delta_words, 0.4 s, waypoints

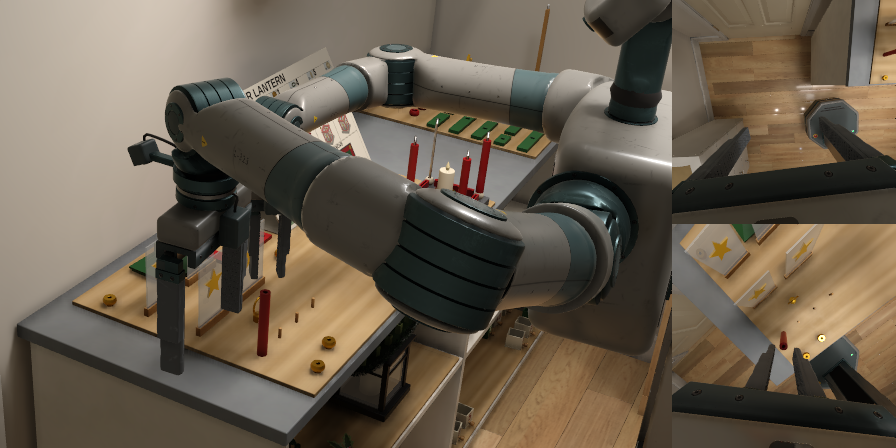R -43 891 1520, 0 100 0, 97 0 23, 33. L -96 677 1011, 0 100 0, 38 0 93, 128. Base. Camera 1068, 4 47 88, 100 -8 0

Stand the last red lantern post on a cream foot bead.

R down 59 away 2 tipleft 1 L right 0 tipaway 0 B500500500
